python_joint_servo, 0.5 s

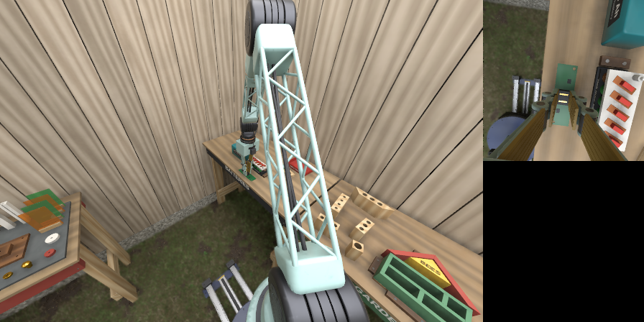R joints 30 44 107 0 29 -30, 680 -374 29, 0 0 -100, -1 -100 0, 23. Torso joints 156. Base. Camera 49 157 740, 63 -49 -60, -61 -79 0
arm.servo_j([0.522, 0.772, 1.870, -0.002, 0.500, -0.515])
arm.gripper.move(0.023)
torso.move(0.156)
base.move(0.000, 0.000, 0.000)

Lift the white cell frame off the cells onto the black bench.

arm.servo_j([0.522, 0.769, 1.870, -0.002, 0.502, -0.515])
arm.gripper.move(0.042)
